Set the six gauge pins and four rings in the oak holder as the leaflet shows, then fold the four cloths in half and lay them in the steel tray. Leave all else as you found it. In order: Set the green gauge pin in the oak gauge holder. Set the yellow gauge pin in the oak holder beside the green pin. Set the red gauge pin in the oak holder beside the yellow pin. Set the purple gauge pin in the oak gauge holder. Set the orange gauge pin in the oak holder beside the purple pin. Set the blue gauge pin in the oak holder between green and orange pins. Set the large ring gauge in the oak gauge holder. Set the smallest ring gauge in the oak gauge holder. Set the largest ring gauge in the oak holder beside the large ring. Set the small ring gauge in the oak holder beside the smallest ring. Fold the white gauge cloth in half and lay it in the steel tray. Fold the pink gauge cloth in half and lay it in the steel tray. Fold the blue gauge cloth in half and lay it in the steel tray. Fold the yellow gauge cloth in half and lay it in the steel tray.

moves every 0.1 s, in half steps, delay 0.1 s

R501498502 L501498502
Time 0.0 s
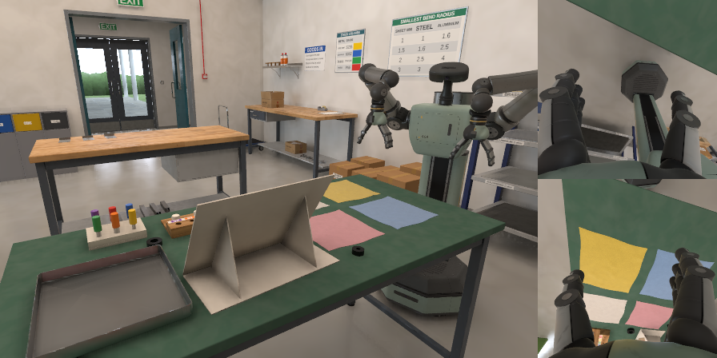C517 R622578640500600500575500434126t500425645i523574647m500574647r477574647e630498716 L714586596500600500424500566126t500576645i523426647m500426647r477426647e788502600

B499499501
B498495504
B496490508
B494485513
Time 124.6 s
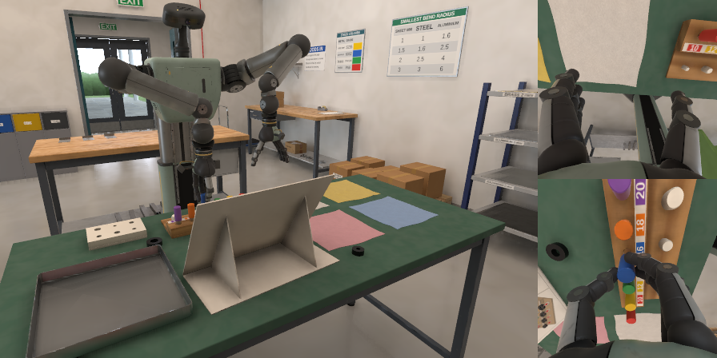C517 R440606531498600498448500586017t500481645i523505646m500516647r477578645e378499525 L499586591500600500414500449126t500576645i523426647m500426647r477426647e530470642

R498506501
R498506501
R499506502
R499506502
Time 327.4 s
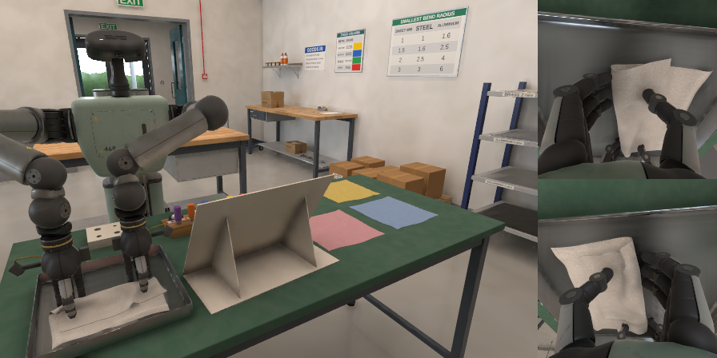C517 R382629414503600496449505586040t500470645i523528647m500528647r477528647e316527440 L415628438503600496551495414044t500532645i523470647m500470646r477470647e457526493

Rt500506498i500497499m500496499r500497499
Rt500501500i500499500m500498500r500499500
Rt500503500i500499500m500498500r500499500
Rt500508498i500495499m500496499r500495499
Rt500500501i500499500m500499500r500499500
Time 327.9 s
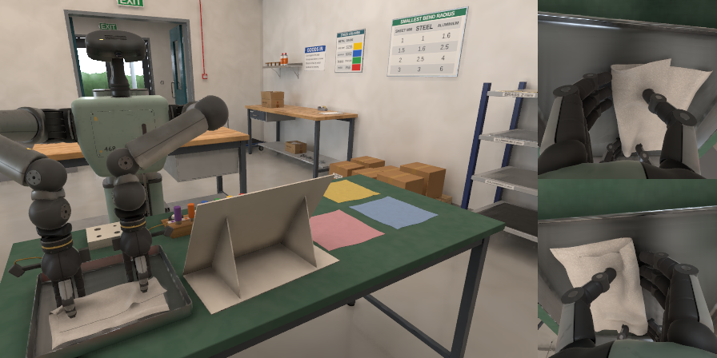C517 R382630414503600496449505586032t500475644i523526646m500524647r477526646e316528440 L415628438503600496551495414044t500532645i523470647m500470646r477470647e457526493

Ri500501500r500501500
Rt500503500i500498500m500498500r500498500
Rt500500501i500500501m500499500r500500501
Rt500502500i500496500m500497500r500496500
Rt500505499i500498500r500498500
Rt500514495i500493498m500493498r500493498
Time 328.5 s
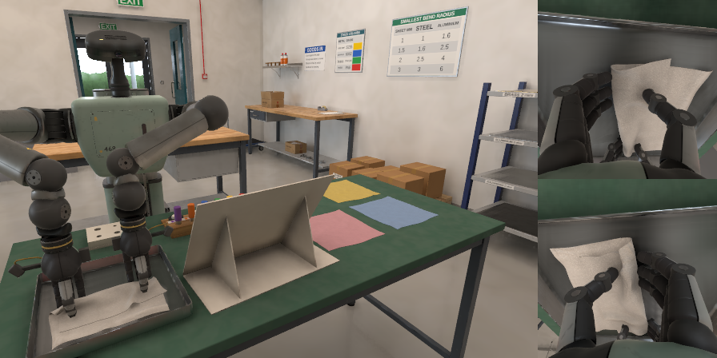C517 R382630414503600496449505586026t500478645i523522646m500521646r477522646e316528440 L415628438503600496551495414044t500532645i523470647m500470646r477470647e457526493

Rt500499500i500498500m500499500r500498500
Rt500501500m500499500
Rt500501500i500499500m500499500r500499500
Rt500504500i500498500m500498500r500498500
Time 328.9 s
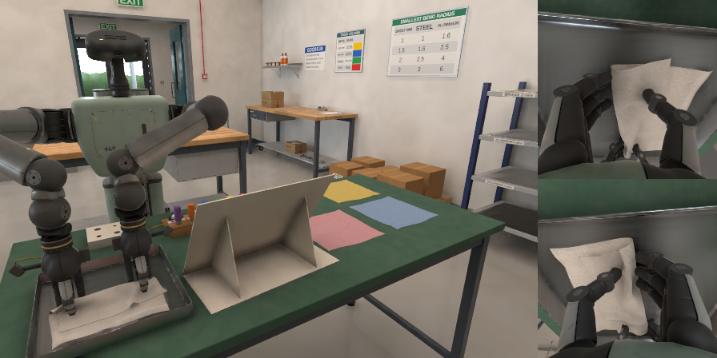C517 R382630414503600496449505586018t500483643i523520646m500518646r477520646e316528440 L415628438503600496551495414044t500532645i523470647m500470646r477470647e457526493

Rt500508498i500495499m500496499r500495499
Rt500496502i500501501m500502501r500501501
Rt500499500i500499500m500500501r500499500
Rt500502500i500498500m500498500r500498500
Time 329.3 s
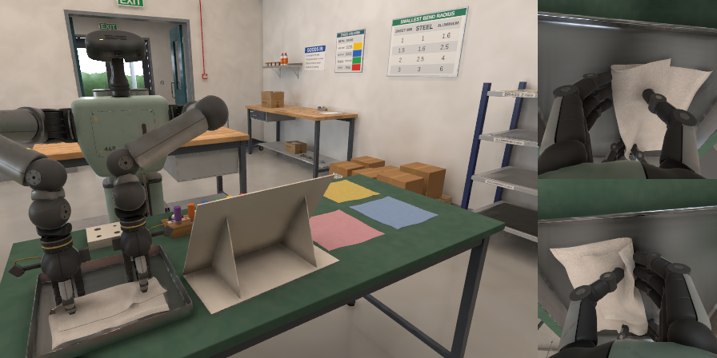C517 R382630414503600496449505586014t500486643i523517646m500517646r477518646e316528440 L415628438503600496551495414044t500532645i523470647m500470646r477470647e457526493

Rt500505498
Rt500507498i500496499m500495499r500496499
Rt500512495i500493498m500493498r500493498
Rt500511496i500493498m500493498r500493498
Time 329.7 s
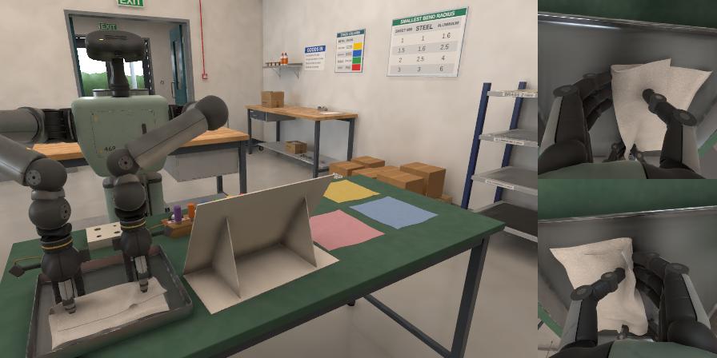C517 R382630414503600496449505586006t500490642i523514646m500514646r477514646e316528440 L415628438503600496551495414044t500532645i523470647m500470646r477470647e457526493

Rt500507498
Rt500502500i500499500m500497499r500499500
Rt500499501i500501501m500498500r500501501
Rt500498501i500502501m500499500r500502501
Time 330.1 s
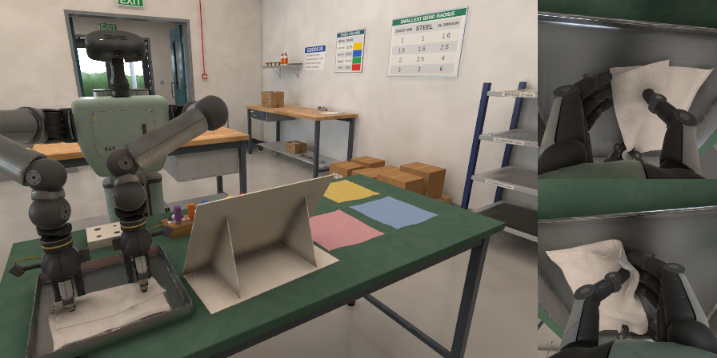C517 R382630414503600496449505586000t500494641i523509644m500512645r477510644e316528440 L415628438503600496551495414044t500532645i523470647m500470646r477470647e457526493

Rt500497502i500502501r500502501
Rt500496502i500502501r500502501
Ri500502501m500500501r500502501
Rt500497502
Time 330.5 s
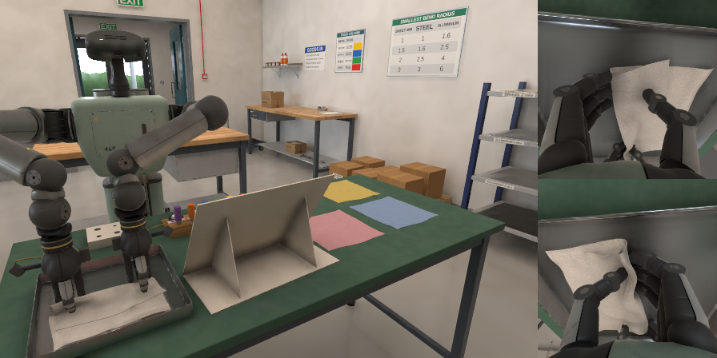C517 R382630414503600496449505586002t500491643i523511646m500512645r477512646e316528440 L415628438503600496551495414044t500532645i523470647m500470646r477470647e457526493

hold
Rt500498501
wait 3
Rt500498501i500500501r500500501
Ri500499501r500499501
Rt500501500i500500501m500499500r500500501
R499496504t500501500m500499500
Rt500505498i500498499m500498499r500498499
R501496502t500508497i500495498m500496499r500495498
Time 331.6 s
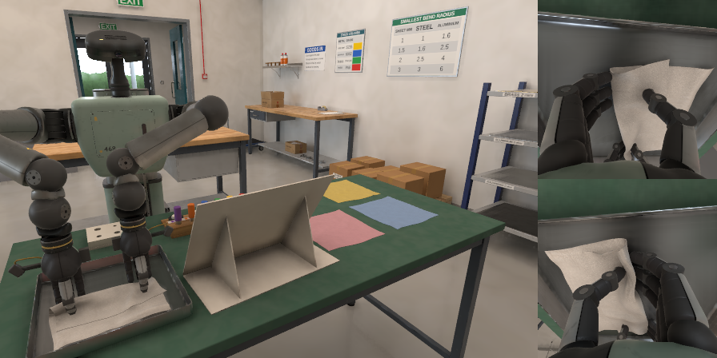C517 R382630414503600496449505586006t500488645i523512647m500511647r477513647e316528440 L415628438503600496551495414044t500532645i523470647m500470646r477470647e457526493

Rt500509496i500494498m500495498r500494498
hold
Rt500506497
hold
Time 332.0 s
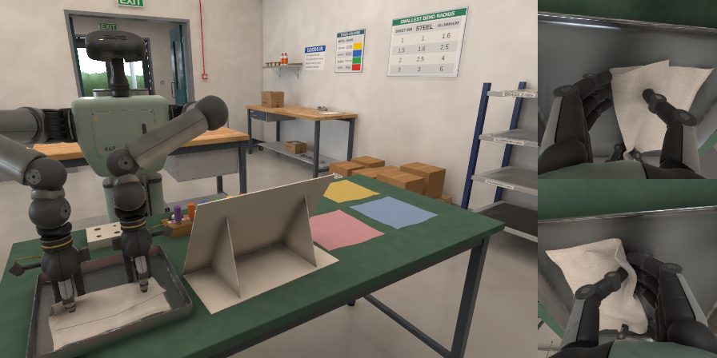C517 R382629414503600496449505586000t500492643i523507645m500510646r477508645e316527440 L415628438503600496551495414044t500532645i523470647m500470646r477470647e457526493

hold
Rm500495499
R501496502
R501494502
R501488502t500506498
R499482504
